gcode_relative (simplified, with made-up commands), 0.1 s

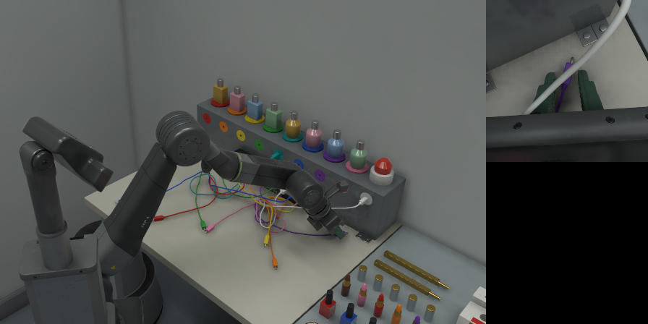R 180 -696 20, 15 -54 -83, -96 -27 0, 27. Base. Camera -969 -167 1068, 81 -18 -55, -20 -98 2

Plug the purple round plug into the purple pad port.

G91 G1 X-0.1 Y-0.6 Z-0.6 A0.0 B0.0 C0.0 S0.0
